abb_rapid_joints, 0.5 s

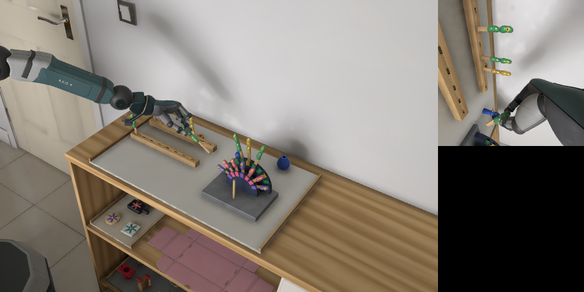R joints -46 60 61 -5 -61, 657 581 138, 79 6 -61, 0 100 9, 2, tips 15 30 125, 16 52 126, 7 43 73. Torso joints 596. Base. Camera 1487 -401 1075, -46 64 -62, 81 58 0
MoveAbsJ [-45.7,59.7,61.3,-5.3,-61.0], vmax, fine, tool0;
g_MoveTo 2.5;
Set_thumb [15.1,30.3,124.6];
Set_index [16.5,52.2,125.7];
Set_middle [6.7,43.4,72.5];
Set_torso [596.0];
Set_base [0.0,0.0,0.0];

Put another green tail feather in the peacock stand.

MoveAbsJ [-42.7,71.5,41.6,0.0,-67.0], vmax, fine, tool0;
g_MoveTo 0.0;
Set_thumb [15.0,34.3,124.1];
Set_index [16.0,52.7,124.6];
Set_middle [6.7,43.4,72.4];
Set_base [-0.1,0.0,0.0];
